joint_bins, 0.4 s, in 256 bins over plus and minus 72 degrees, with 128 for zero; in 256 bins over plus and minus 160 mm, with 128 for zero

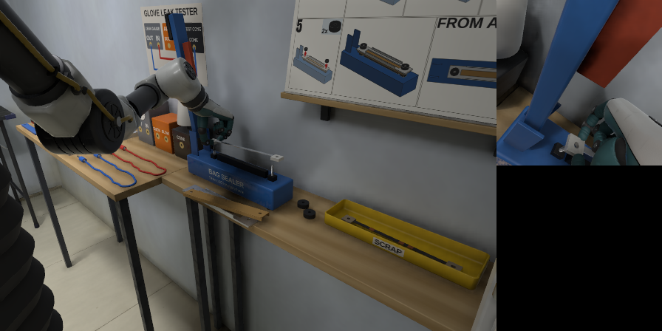R joints 33 1 60 -25 -66 45, 607 -310 102, -1 -2 -100, 76 -65 0, 8, tips 15 31 107, 18 63 109, 7 45 63, -10 43 56, -22 42 51. Torso joints 454. Base. Camera -236 -478 424, 91 9 -41, 8 -100 -3

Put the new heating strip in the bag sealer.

130 127 123 124 126 137 0 128 128 128 128 128 128 128 128 128 128 128 128 128 128 128 128 128 128 128
